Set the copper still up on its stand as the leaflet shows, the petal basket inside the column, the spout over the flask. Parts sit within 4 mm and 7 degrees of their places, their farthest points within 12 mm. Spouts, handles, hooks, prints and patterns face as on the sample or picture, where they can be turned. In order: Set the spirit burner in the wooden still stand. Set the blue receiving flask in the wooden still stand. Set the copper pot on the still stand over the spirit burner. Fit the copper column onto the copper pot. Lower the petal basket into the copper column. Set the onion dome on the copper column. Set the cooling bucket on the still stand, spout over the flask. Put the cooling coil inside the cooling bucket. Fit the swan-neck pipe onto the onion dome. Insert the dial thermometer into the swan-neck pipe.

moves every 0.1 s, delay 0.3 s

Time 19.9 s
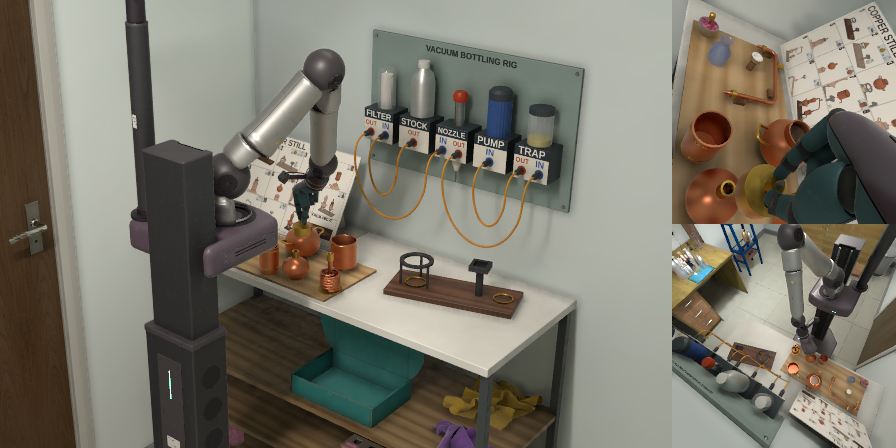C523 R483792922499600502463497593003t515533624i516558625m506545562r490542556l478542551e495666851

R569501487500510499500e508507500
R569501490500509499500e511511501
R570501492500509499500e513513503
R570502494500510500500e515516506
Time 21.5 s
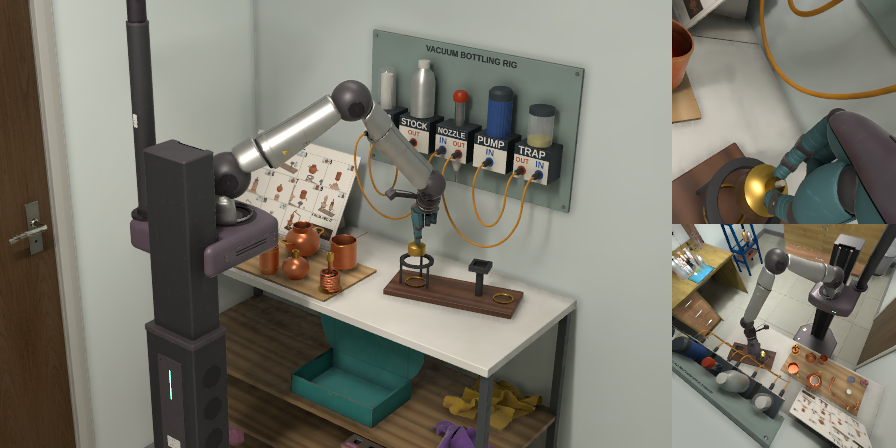C523 R560802912500600503497497600003t515533624i516558625m506545562r490542556l478542551e511686855

R499499500
hold
hold
R498499500
R498499501
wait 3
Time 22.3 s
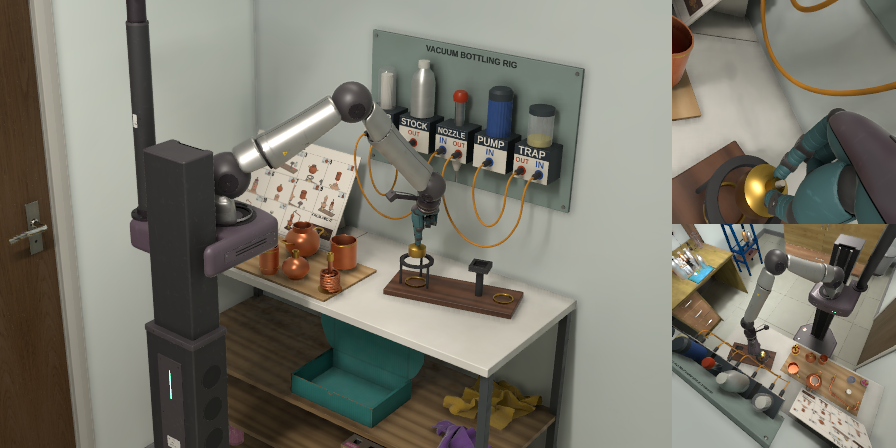C523 R560802912500600503497497600003t515533624i516558625m506545562r490542556l478542551e512687855

hold
R499506498
R499514498499500500500
R500523498
R500529499e511522500
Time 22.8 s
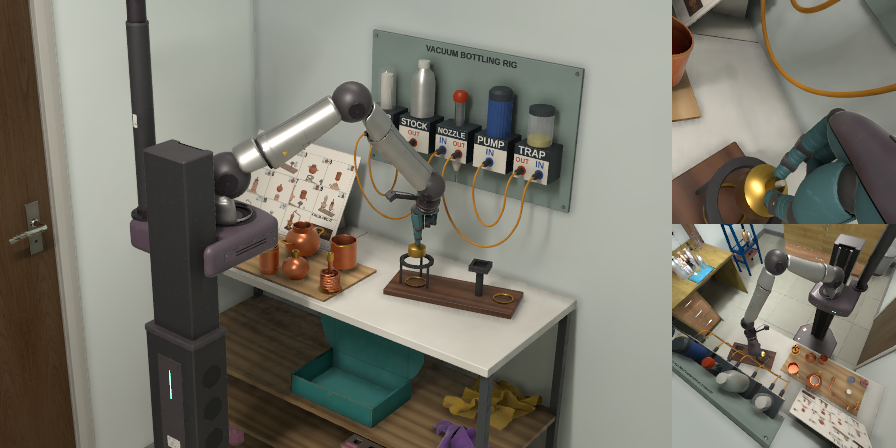C523 R560802912500600503497497600003t515533624i516558625m506545562r490542556l478542551e511687855

R499532499e513526498
R499533499
R499532500
R499530500
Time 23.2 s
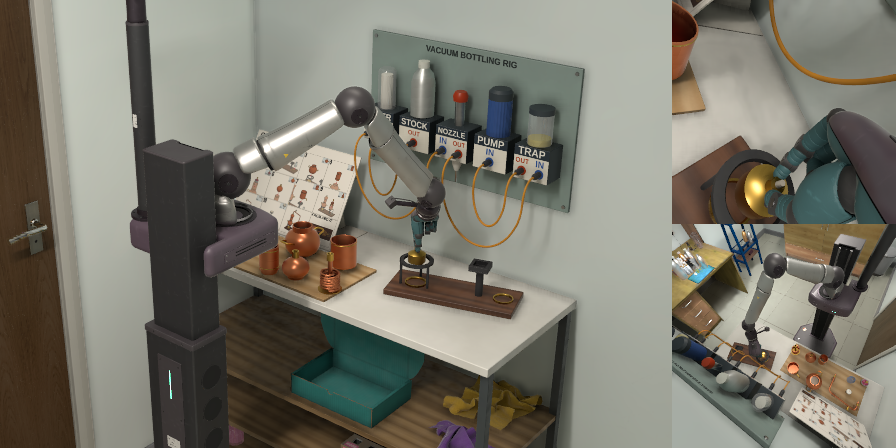C523 R560810912500600502497498600003t515533624i516558625m506545562r490542556l478542551e515693855

R498524500
R499516499
R499509499
hold
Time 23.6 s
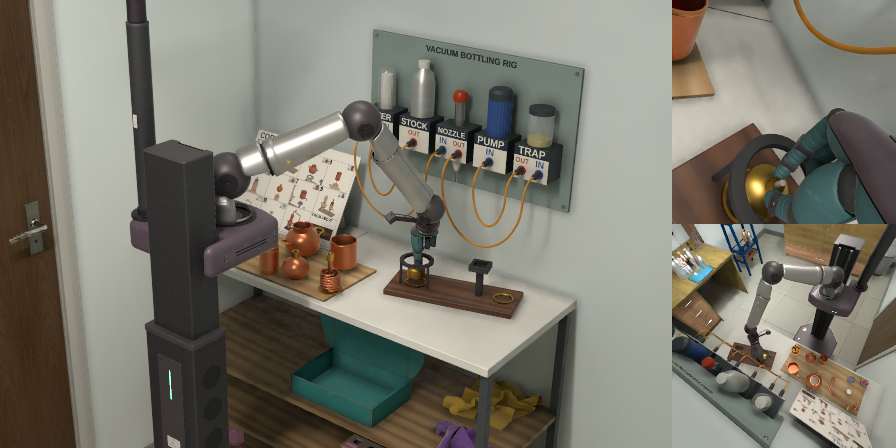C523 R560821912500600502497498600003t515533624i516558625m506545562r490542556l478542551e518701855

hold
hold
Rt501510497i501492497r500501500
Rt500503499i500497499r500501500
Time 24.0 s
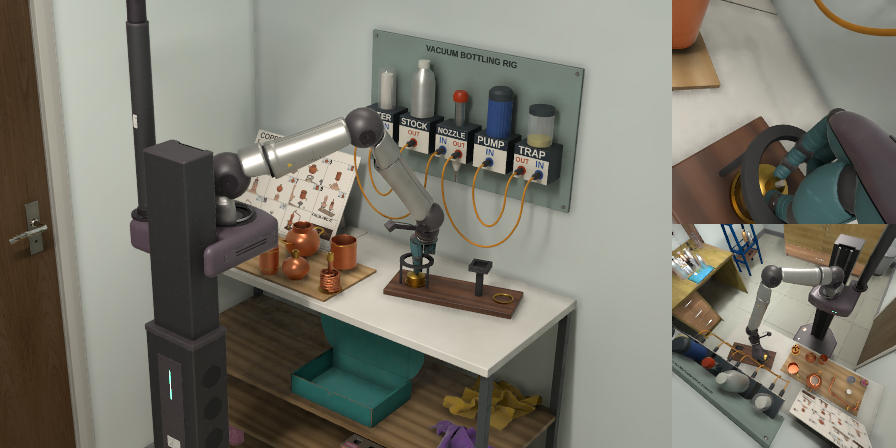C523 R560824912500600502497498600003t515533624i516558626m506545562r490542556l478542551e519703855

Rt500499500i500501500r500499500
Rt500497500i500503500r500499500
Rt500497500
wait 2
Rt500496500
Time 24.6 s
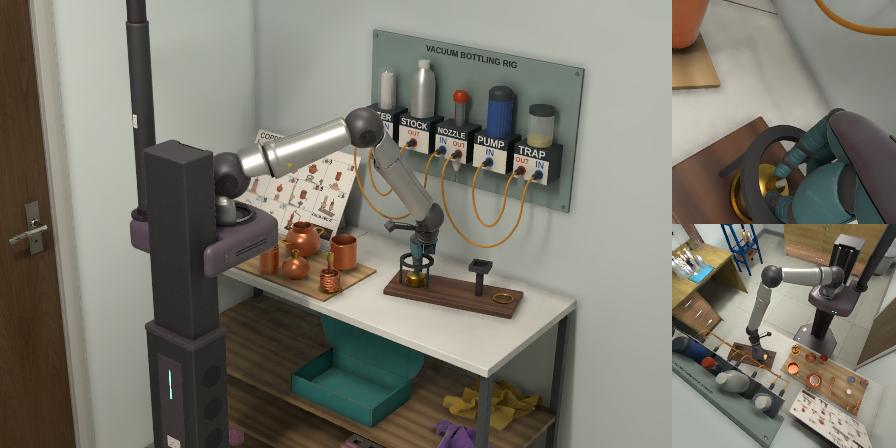C523 R560824912500600502497498600005t515532624i516561626m506545562r490542556l478542551e519703855

R499498500i499503500
R499492500t500495500
R499483500t500494501
R499469500t500494501i499504501e492478498
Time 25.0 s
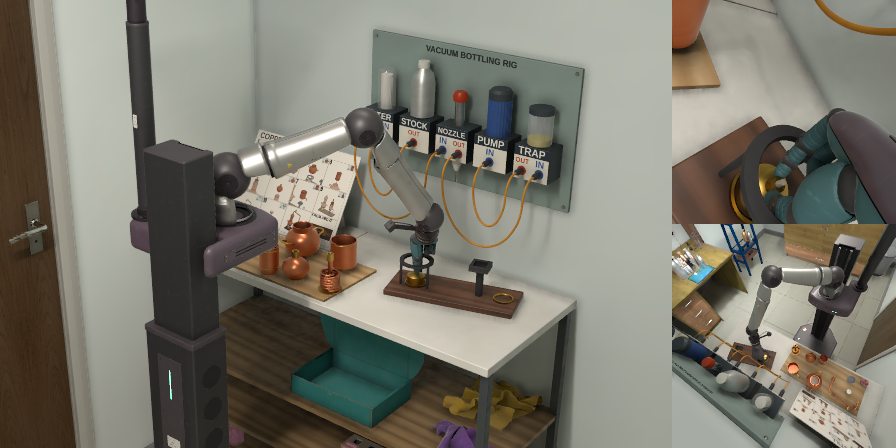C523 R560824912500600502497498600004t515533624i516560625m506545562r490542556l478542551e519703855

R496459500500499500500t500497501
R486452504500497499500t500502500i500500499m500500502r500498502l500499501
R472453510500494498500t500504500i500499500m500499507r500499506l501498505
R457460516500491497500i500499500m500499505r500499506l500499504e477459501
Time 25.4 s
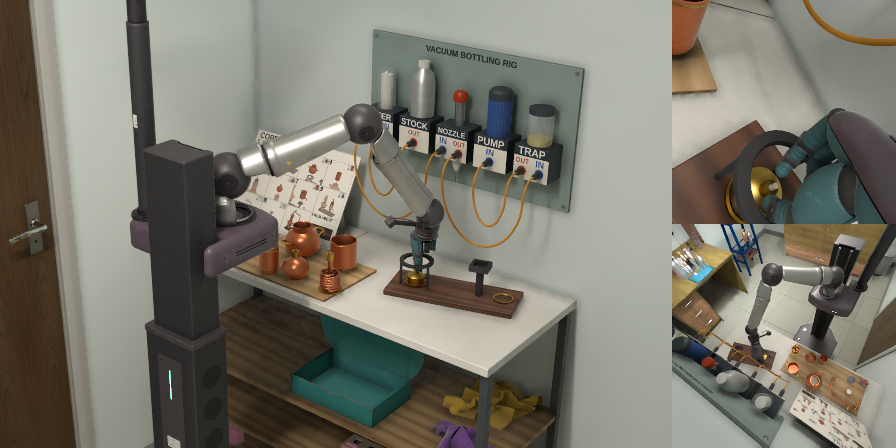C523 R560818912500600502497498600012t515527624i515564626m506545562r490542556l478542551e516697855

R445468521500488496500m500499507l501499506
R437476523501486496500m500500505r500500502
R433481525501485496500m500500505r500500502l501499503
R432486525501485496500r500500502e483478504
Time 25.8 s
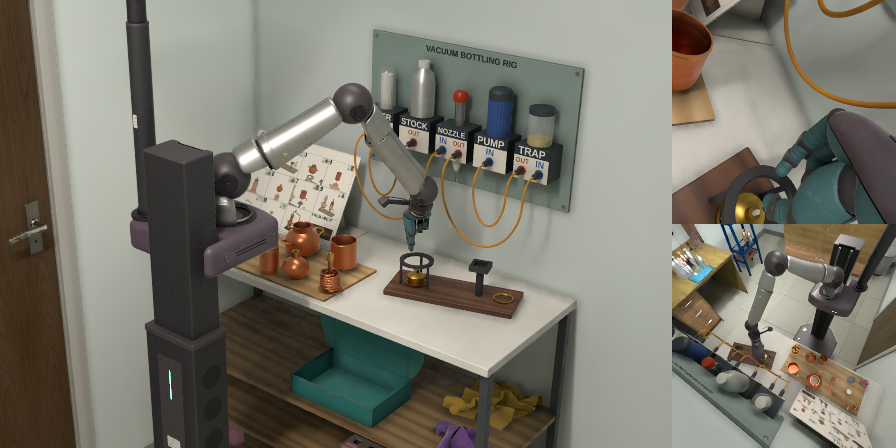C523 R553805915502600502491498600008t515530625i515564626m507544567r490540561l478540555e511686855

R431489525501485495500r500500502l500500501e485483504
R431492524501485495500r500500502e488487504
R431494525502484495500e489490506
R431495525502484496500e492493509
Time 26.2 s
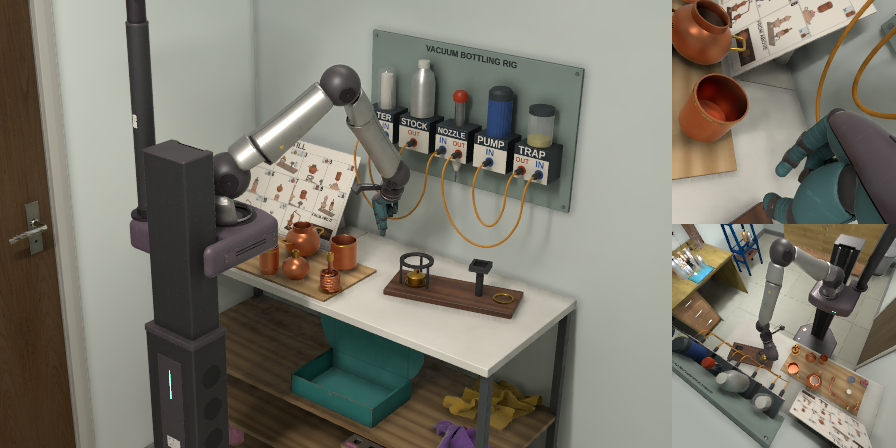C523 R530798924507600504473498596007t515531625i515563626m507543573r490540564l479539559e503675857

R432496525502485496500e494496510
R432497525502485496500e496499512
R431498524502485496500e498502515
R431498524503485496500
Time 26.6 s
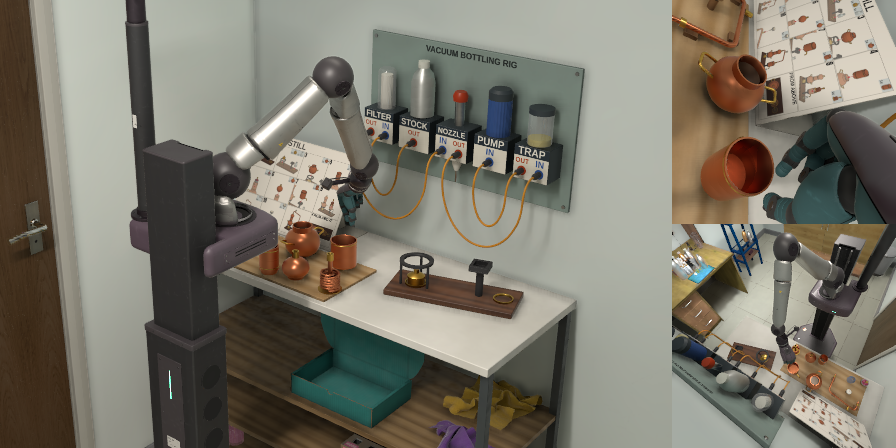C523 R508796933512599507457499590007t515531625i515563626m507543574r490540566l479539559e499672859

R431499524503485496500
R432500524503485496500
R432501524503485496500
R432501525504485496500
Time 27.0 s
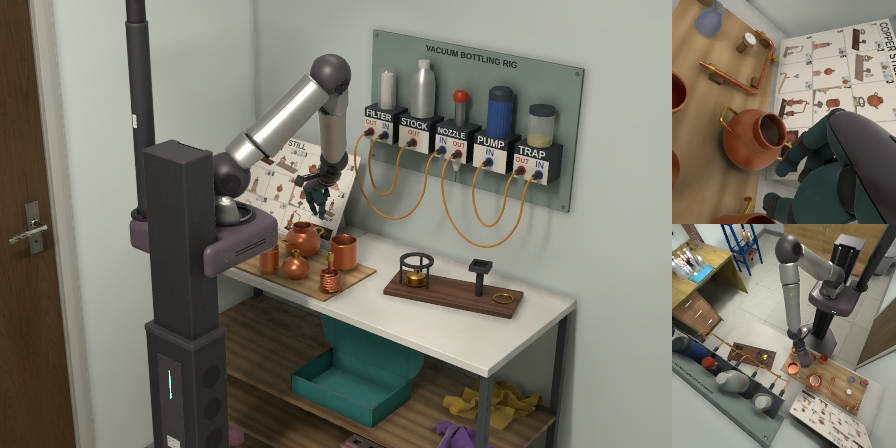C523 R485795942515598512442499581007t515531625i515563626m507543574r490540566l479539559e499673865

R432502524504485496500
R432504524504485497500
R432505524504485497500
R432507524504485497500e485520545
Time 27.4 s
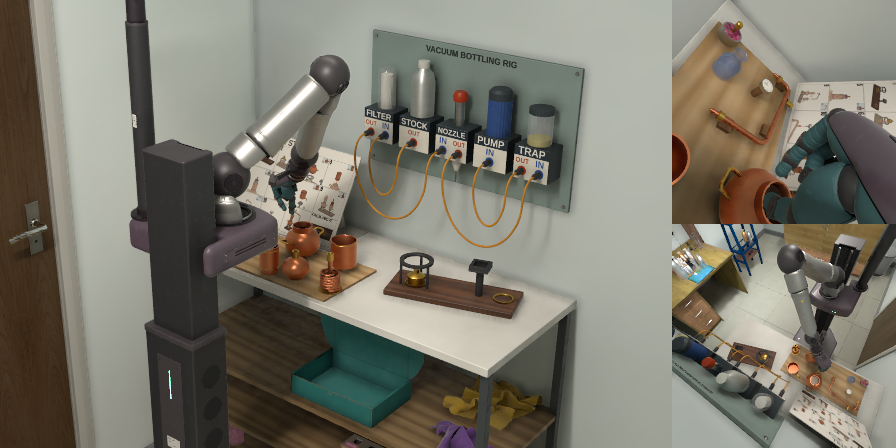C523 R463796951518597518429500570007t515531625i515563626m507543574r490540566l479539559e498677875

R433509524504485497500e480521547
R434513523505485498500e478524548
R437518522504487498500e478529547
R446525519504490499500e483537543
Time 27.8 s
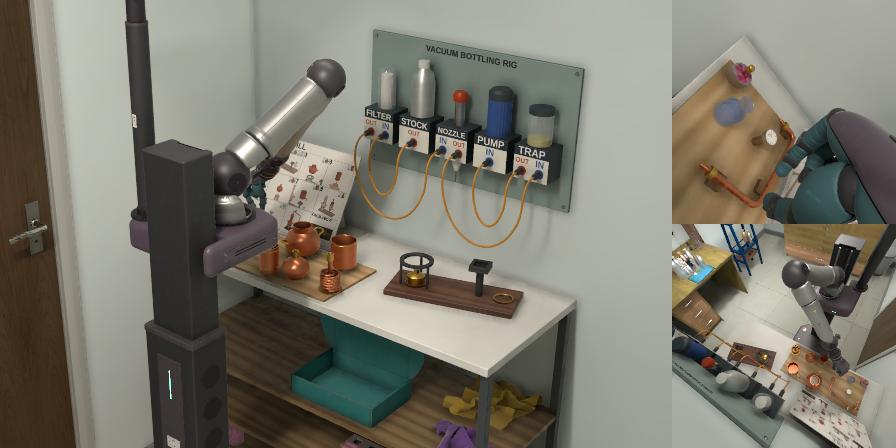C523 R440798960518595525418500557007t515531625i515563626m507543574r490540566l479539559e493683890

R457530515502493499500e490543536
R473530509e498542525
R487526503501498500500e504535515
R496516500e505523507
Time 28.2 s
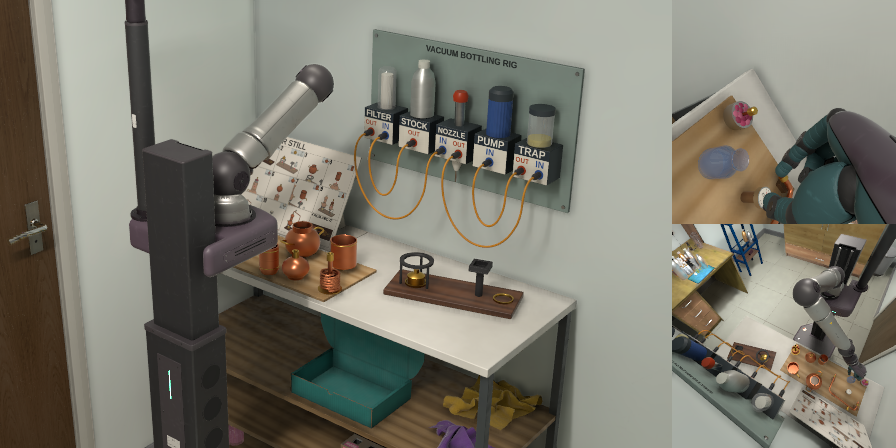C523 R422803967516594531411500545007t515531625i515563626m507543574r490540566l479539559e488690902

R499508499
hold
hold
hold
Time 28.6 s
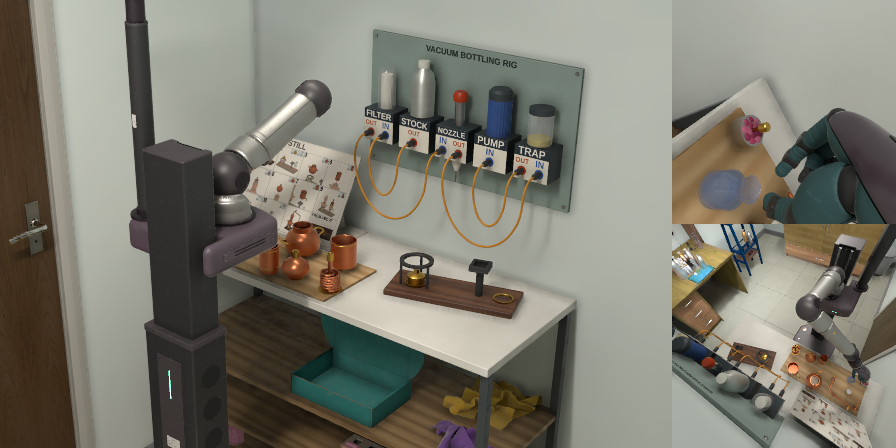C523 R415812969515593532409500542007t515531625i515563626m507543574r490540566l479539559e488702908

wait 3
R501499497
hold
hold
R501499498
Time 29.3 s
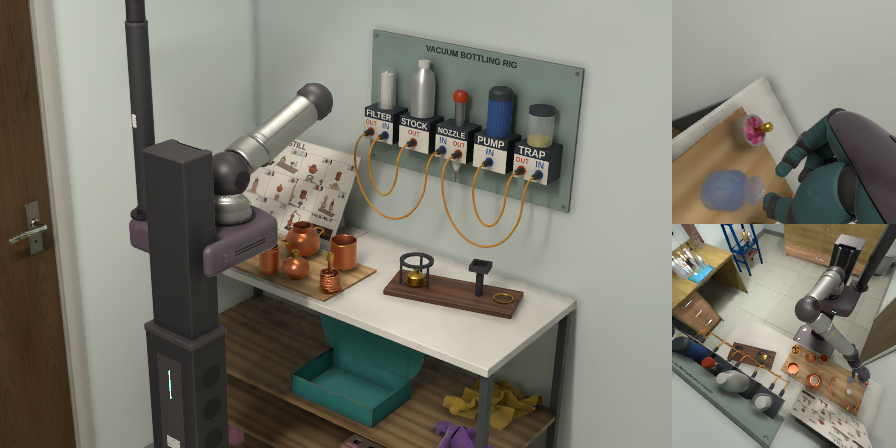C523 R415813969515593532409500542007t515531625i515563626m507543574r490540566l479539559e488703908

hold
hold
Rt500489500i500511500
Rt500488500i500512500
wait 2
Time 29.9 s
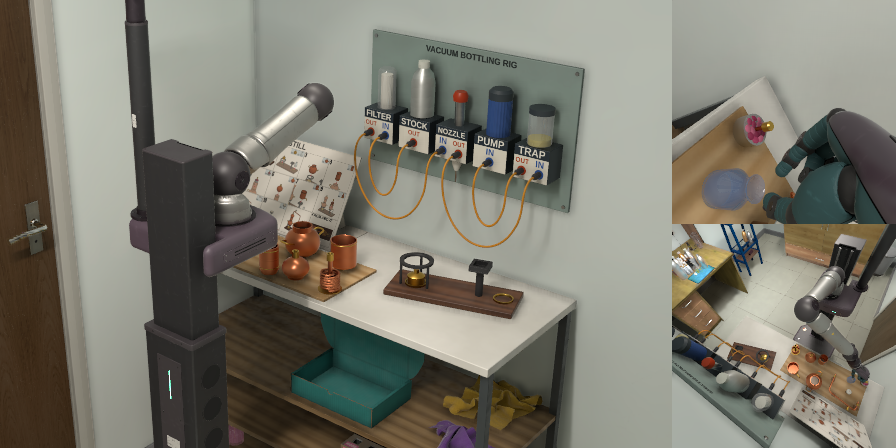C523 R416813969515593532409500542007t515531625i515563626m507543574r490540566l479539559e489703908

hold
Rt500499500
hold
hold
